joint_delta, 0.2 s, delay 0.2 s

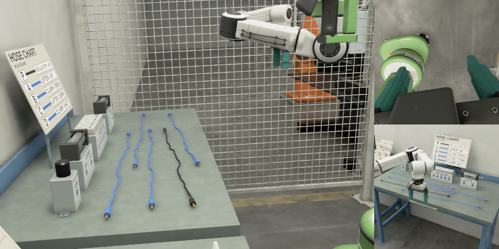R joints 31 101 81 107 -103 -95 -140, 352 -409 278, 0 0 -100, 0 -100 0, 94. Torso joints 437. Base. Camera 992 1262 503, -12 -96 -27, -99 13 -4

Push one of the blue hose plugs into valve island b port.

R499499501499500500501500 B540481500
